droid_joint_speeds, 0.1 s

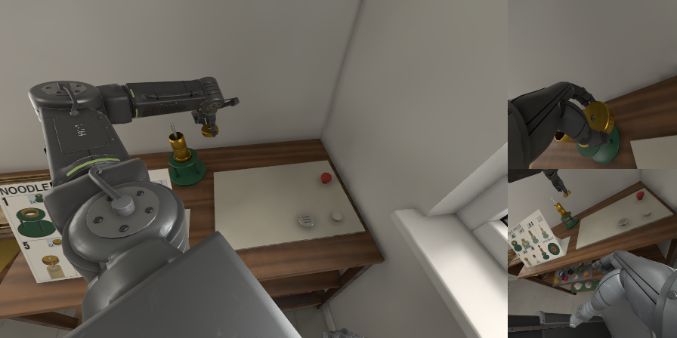R joints 7 47 -41 136 83 -67 40, 204 -28 1015, -79 44 -42, 60 70 -39, 81, tips 13 -10 103, 18 89 104, 3 89 105, -11 90 102, -24 88 86. L joints 80 96 -94 96 51 -73 91, 378 641 1040, 0 -1 -100, -17 -98 1, 52, tips 13 -5 105, 20 -70 105, 5 -70 105, -9 -36 47, -18 -35 43. Torso joints 832. Base. Head 50 47. Camera 103 63 1502, 43 52 -73, 77 -64 0

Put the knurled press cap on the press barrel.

[0.00, 0.00, 0.00, 0.00, 0.00, 0.00, 0.00, 0.00, 0.000, 0.000, 0.000, 0.000, 0.000, 0.000, 0.000, 0.000, 0.000, 0.000, 0.000, 0.000, 0.000, 0.000, 0.000, 0.35, 0.34, 0.18, -0.04, 0.14, -0.27, -0.52, 0.54, 0.000, 0.000, 0.000, 0.000, 0.000, 0.000, 0.000, 0.000, 0.000, 0.000, 0.000, 0.000, 0.000, 0.000, 0.000, 0.001, 0.000, 0.000, 0.00, 0.00, 0.00]
